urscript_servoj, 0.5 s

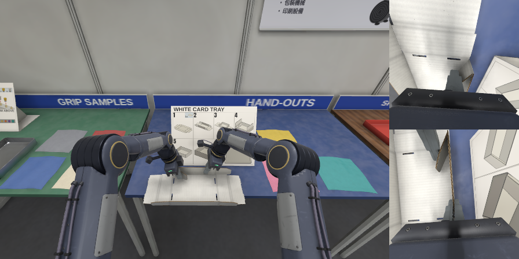R joints -3 64 8 58 -8 58 -79, 628 -55 835, 0 35 -94, 100 0 0, 2. L joints -12 59 -8 69 2 54 97, 595 71 833, 0 -26 -97, 100 0 0, 0. Torso joints 483. Base. Camera 61 0 1511, 79 0 -61, 0 -100 0
servoj([-0.0572, 1.1125, 0.1377, 1.0139, -0.1378, 1.0166, -1.3804]) # right
rq_move(250) # right
servoj([-0.2083, 1.0219, -0.1310, 1.1961, 0.0297, 0.9381, 1.6959]) # left
rq_move(255) # left
set_torso([0.483])
set_base([0.000, 0.000, 0.0000])

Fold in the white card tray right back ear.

servoj([-0.0565, 1.1134, 0.1380, 1.0148, -0.1382, 1.0143, -1.3818]) # right
rq_move(255) # right
servoj([-0.1576, 0.8774, -0.1332, 1.3762, 0.0277, 0.9007, 1.6229]) # left
